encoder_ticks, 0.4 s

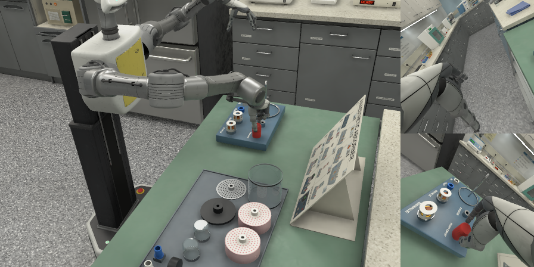R joints 95 47 -95 100 115 -36 -25, 638 -15 96, 1 0 -100, 10 99 0, 22, tips 14 24 134, 16 78 135, 7 47 80, -11 43 71. L joints -5 81 38 131 73 -99 50, 444 539 275, 0 0 -100, -93 -36 1, 104, tips 9 10 133, 25 -112 135, 7 -113 135, -11 -113 131. Torso joints 693. Base. Camera 888 -1304 954, -29 77 -56, 95 31 -7
3133,2582,967,3187,3359,1643,1764,22,14,24,134,16,78,135,7,47,80,-11,43,71,1988,2965,2480,3544,2884,919,2622,104,9,10,133,25,-112,135,7,-113,135,-11,-113,131,693,0,0,2048

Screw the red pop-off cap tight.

3046,2454,1165,2916,3522,1200,1185,22,15,25,134,16,77,135,7,47,81,-11,43,71,1988,2966,2483,3542,2886,917,2620,104,9,10,133,25,-112,135,7,-113,135,-11,-113,131,692,0,0,2048
